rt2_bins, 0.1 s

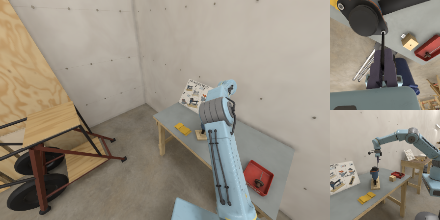R 675 78 1092, -1 0 -100, 28 -96 0, 4. Camera 21 214 1582, 73 27 -63, 34 -94 0

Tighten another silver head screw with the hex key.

0 128 128 130 127 128 121 255
